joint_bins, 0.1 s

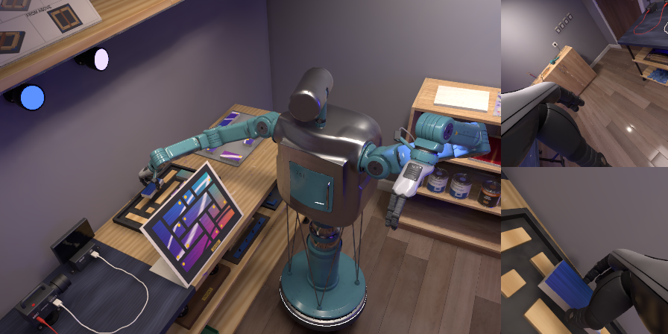R joints 22 64 -2 80 26 -89 61, 412 -681 86, -13 -3 -99, 26 -97 0, 29, tips 15 17 124, 16 76 126, 6 45 63. L joints 18 123 26 93 119 -85 16, 385 416 511, 0 0 -100, -100 0 0, 96, tips 15 12 123, 21 -106 124, 4 -106 125. Torso joints 312. Base. Camera 1155 610 1271, -58 -52 -63, -61 79 -9

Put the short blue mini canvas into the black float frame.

153 117 116 100 117 135 123 35 128 128 128 128 128 128 128 128 128 128 128 128 128 128 128 128 255 128 128 128 128 128 128 128 128 128 128 128 128 128
